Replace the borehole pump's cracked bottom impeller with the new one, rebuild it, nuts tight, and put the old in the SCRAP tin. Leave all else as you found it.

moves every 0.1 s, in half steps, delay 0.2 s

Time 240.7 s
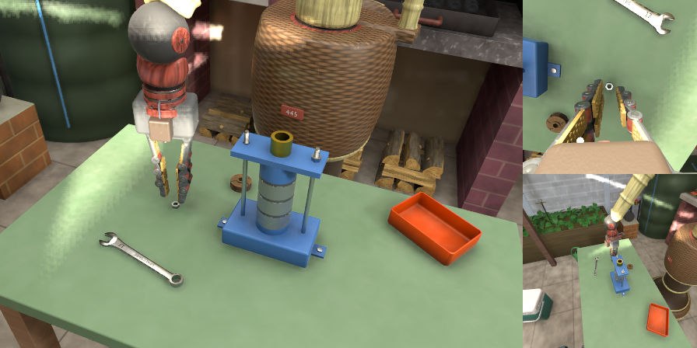C538 R466627392500600500400500507021e501476451

R500500500
R501514502
R503528500
R503532500
R500522500498500501488
R498508501
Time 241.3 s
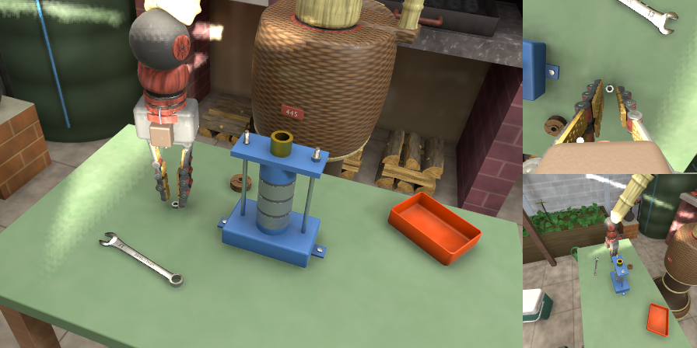C538 R466630392500600500400500507021e500479449

R500500503
hold
hold
hold
hold
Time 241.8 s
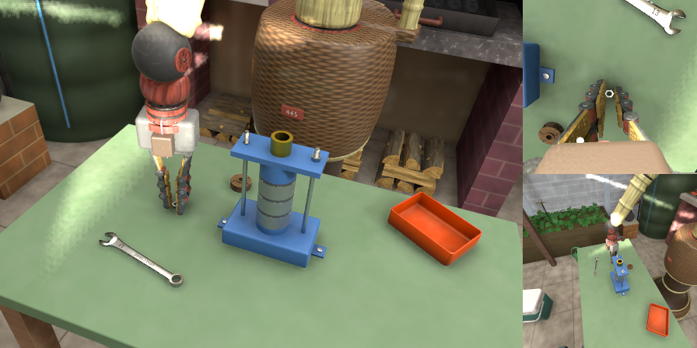C538 R466634392500600499400500507013e500481448

R501498502500500500496
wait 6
R500482503
R502462503500502500500
R506434501500506500500
R512414499500508500500
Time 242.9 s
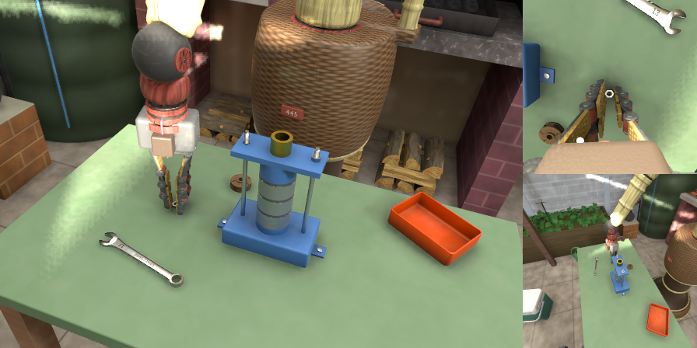C538 R466633392500600500400500507012e500480448

R520402493502510499500
R529398489502512499500
R537400486502512499500
R541402482500510500500
R549406482502510499500
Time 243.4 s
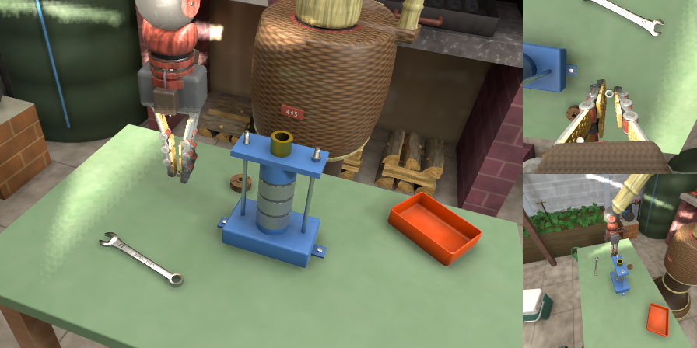C538 R470611390500600500401500515012e507467456

R552406479502512499500
R556410478502512499500
R559416476500512500500
R559426476499510498500
R553440478499508498500
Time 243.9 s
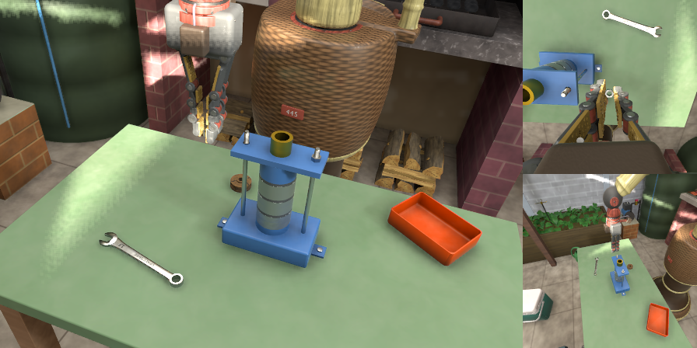C538 R483587385499600500403499525012e518455463

R543464484500506497500
R531488487502506499500
R515502494
R504504499
R501502504
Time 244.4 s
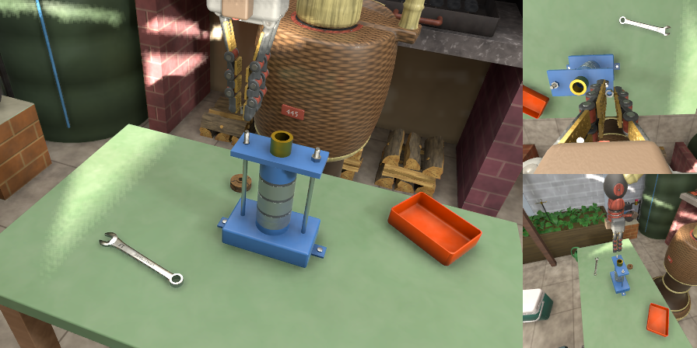C538 R496574379500600500405500532012e525451465

R499498506
hold
hold
hold
hold
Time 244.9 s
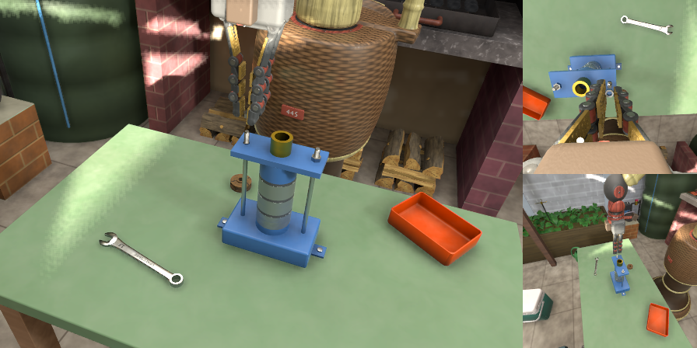C538 R497576379500600500405500532012e526451465

hold
R498498504
hold
R498496504
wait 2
R500500503
R498504504
R498506504
R498506504
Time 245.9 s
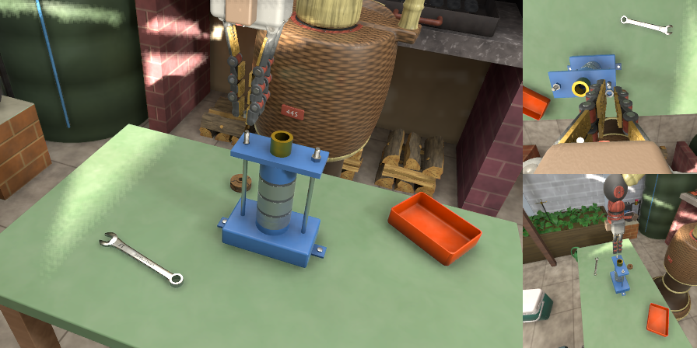C538 R497576379500600500405500532012e525451465

R500508503
R500508503
R500508503
R500506503
R500506503
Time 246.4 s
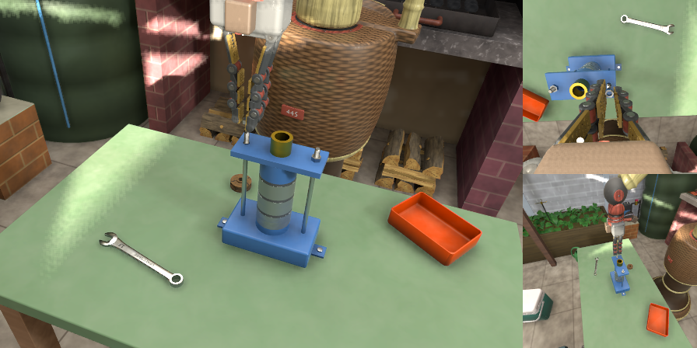C538 R497579379500600500405500532012e525452464

R500506503
R498508504
R498508504
R500506503
R500506503
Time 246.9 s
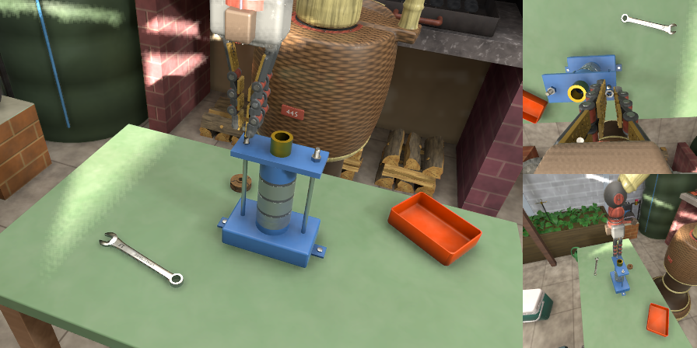C538 R497581379500600501405500532012e525453463

R500496503
hold
hold
hold
hold
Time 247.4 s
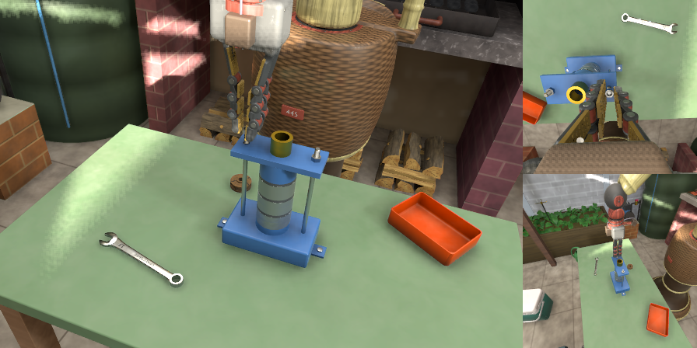C538 R497582379500600500405500532012e525454462

hold
R500486503
R500476503
R500468503
R500470503
R500478503
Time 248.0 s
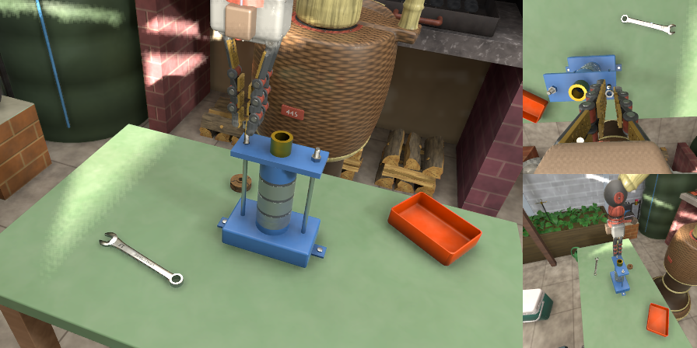C538 R497579379500600500405500532012e525453463

R498486501
hold
hold
hold
R499498506
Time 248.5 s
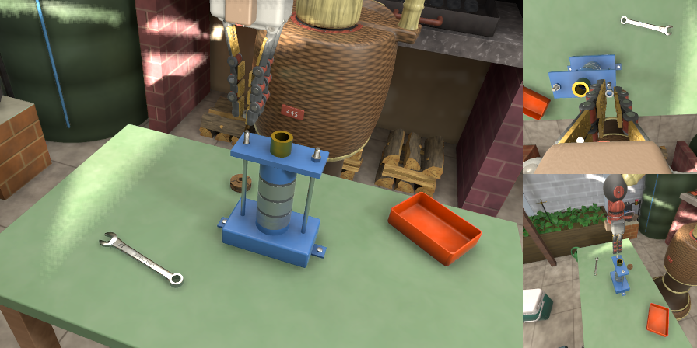C538 R497576378500600500405500532012e525451465

R498502504
R500506503
R498508501
R500508503
R500508503
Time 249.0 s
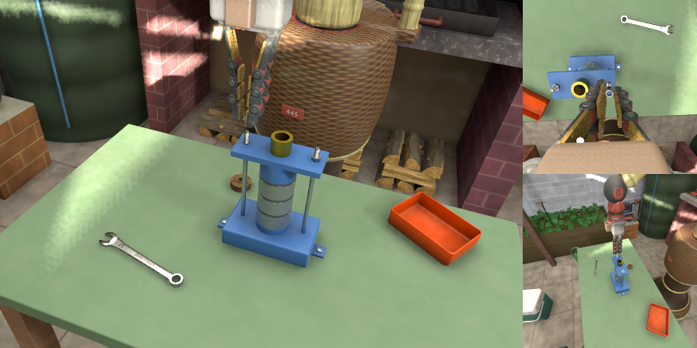C538 R497577379500600500405500532012e525452464

R500508503
R500508503
R498506504
R498506504
R500506503
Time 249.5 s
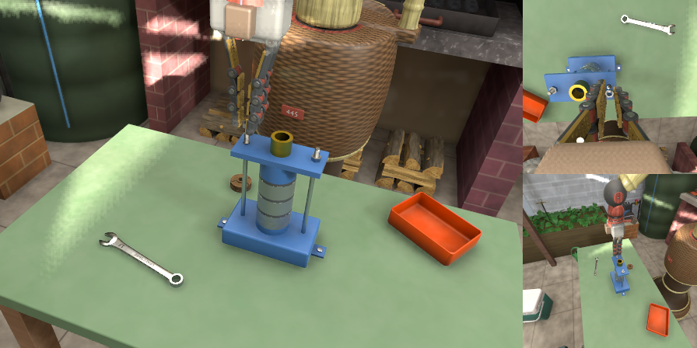C538 R497580378500600500405500532012e525453463

R500508503
R500508503
R500506503
R500496503
hold
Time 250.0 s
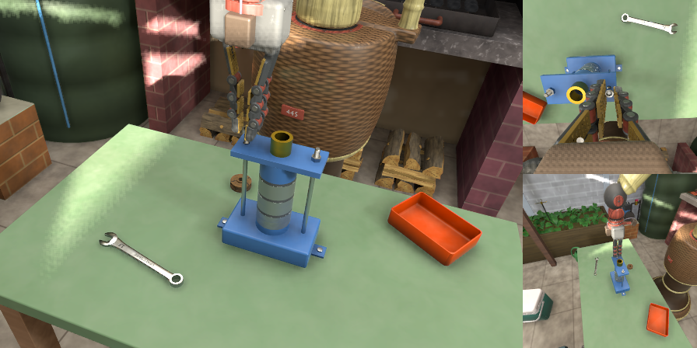C538 R497582379500600501405500532012e524454462

hold
hold
hold
hold
R500486503
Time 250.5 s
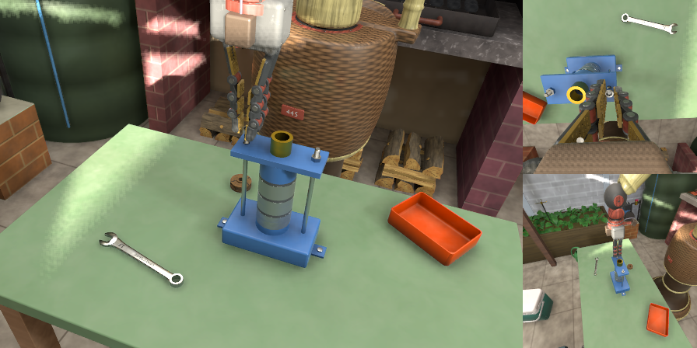C538 R497582379500600500405500532012e525454462

R500476503
R500468503
R499470506
R498478504
R500486503
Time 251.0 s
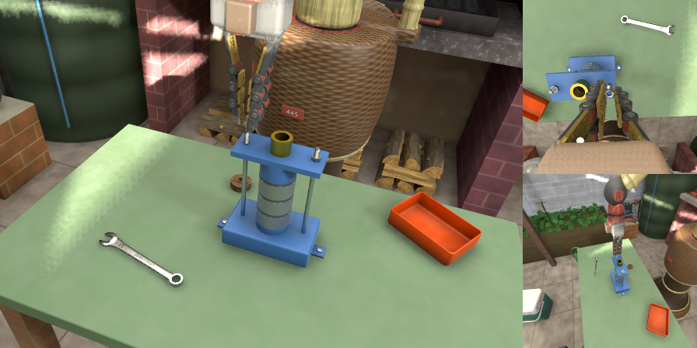C538 R497578379500600500405500532012e525452464

hold
R500496503
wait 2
R498498504
R498502504
R499506506
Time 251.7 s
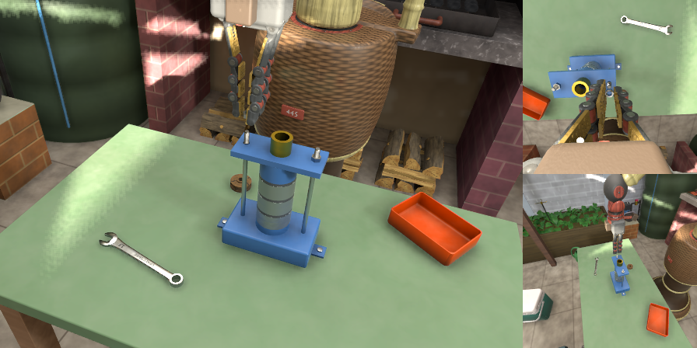C538 R497576379500600500405500532012e525451465

R500508503
R500508503
R500506503
R500506503
R500508503
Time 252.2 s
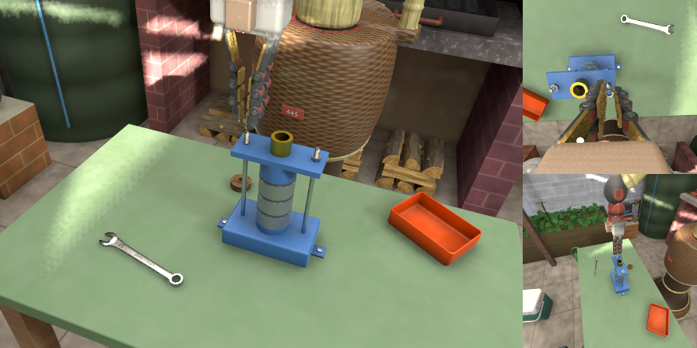C538 R497578379500600500405500532012e525452464

R500508503
R498508504
R498506504
R500506503
R500506503
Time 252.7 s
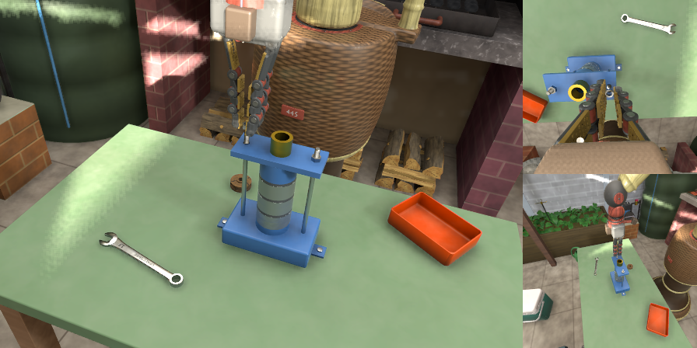C538 R497581379500600500405500532012e525453463

R500506503
R500506503
R500506503
R500506503
R500506503
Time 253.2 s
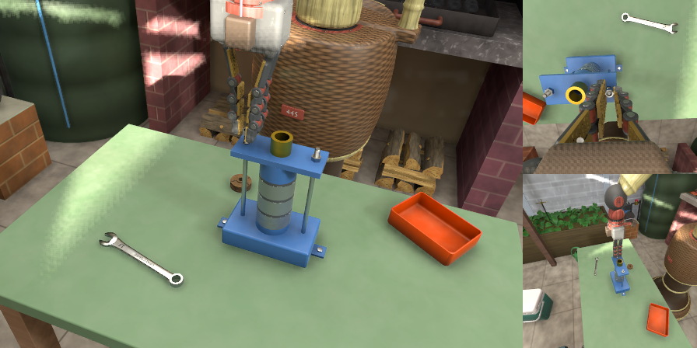C538 R497583379500600500405500532012e524454462

R500506503
R498508504
R498506504
R500496503
hold
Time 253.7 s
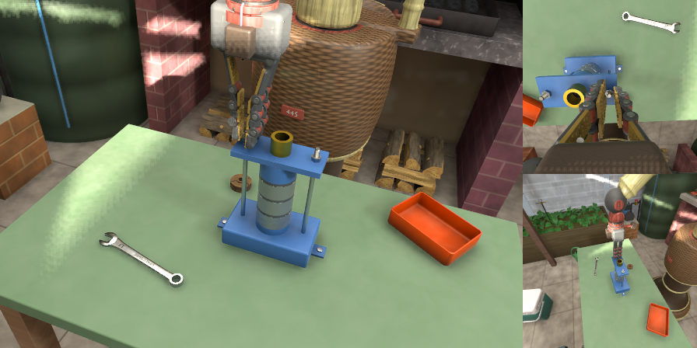C538 R497586379500600500405500532012e524455461

hold
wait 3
R498496504500500500510
R497496502499500498505
hold
hold
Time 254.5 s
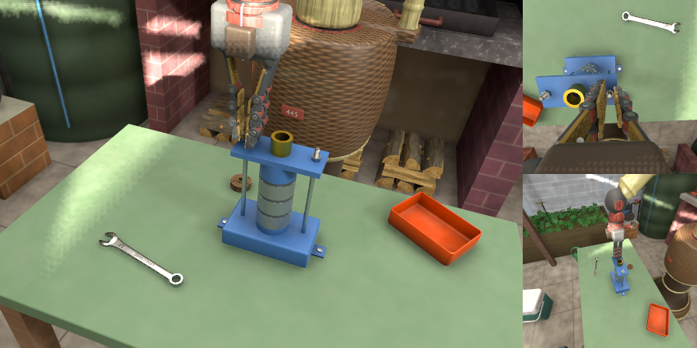C538 R497586379500600500405500532012e524455461

R501498504
R510502510
R517504520
R511500529
R501500534500500500500
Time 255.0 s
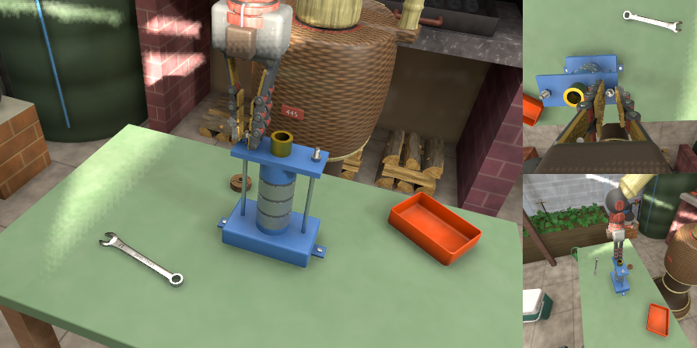C538 R498586380500600500405500532018e524455461

R490498517
R484496492
R480496470
R477496455
R480496460
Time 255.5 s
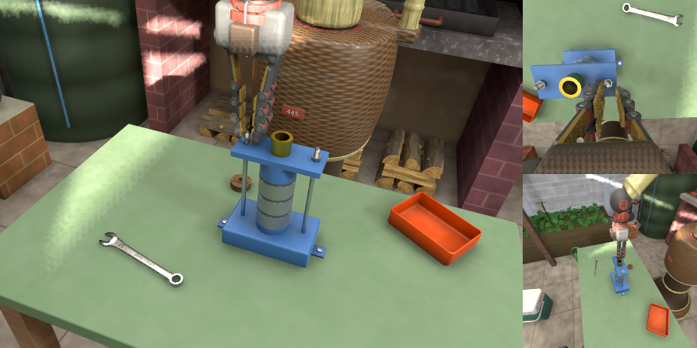C538 R498587383501600500405501532018e525454463

R489496471
R502496493
R514494512
R521496532
R520496540
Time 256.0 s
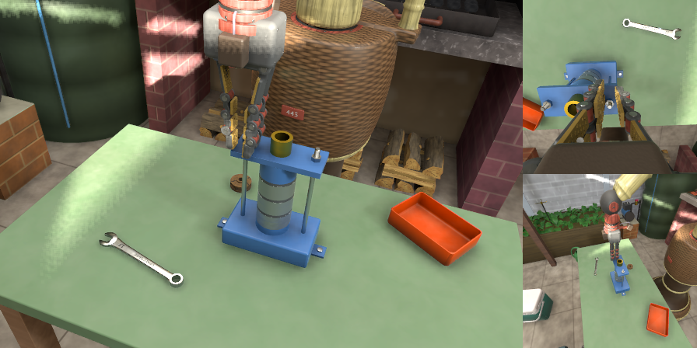C538 R496587375501600500405500533017e523457458

R510496544
R501496539
R491498514
R484498489
R479498468
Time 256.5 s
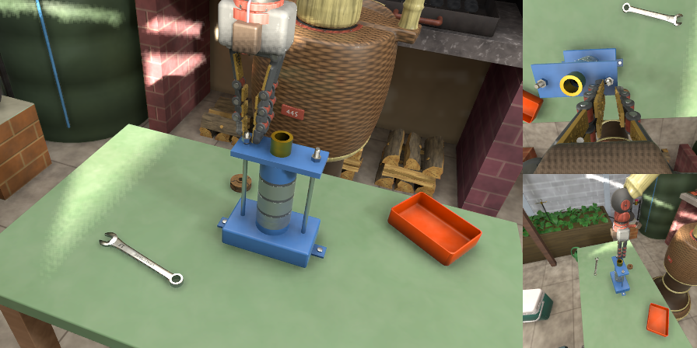C538 R498587384500600499405500532017e525453464

R476498458
R480498460
R489496471
R501496492
R517496513
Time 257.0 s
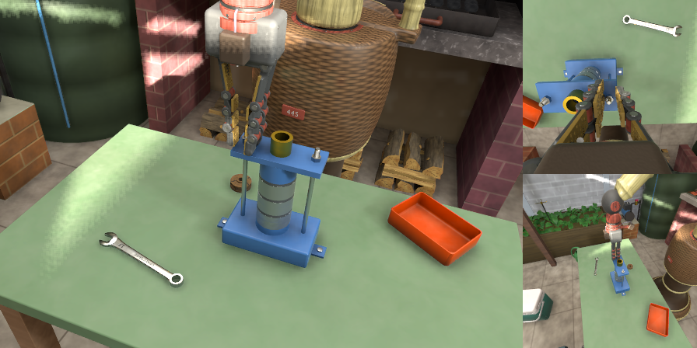C538 R495587376501600500405501532018e523457459

R522496533
R518494541
R512494546
R503494538
R491496514
